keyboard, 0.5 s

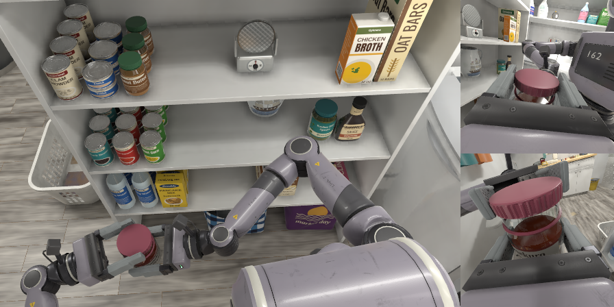R -227 803 310, -98 19 -7, -7 3 100, 82. L -222 732 311, 91 -14 39, 39 0 -92, 75. Camera 1895, -1 80 60, 100 1 0

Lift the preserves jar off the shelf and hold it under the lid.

R> x10 L> d1 f3 x10
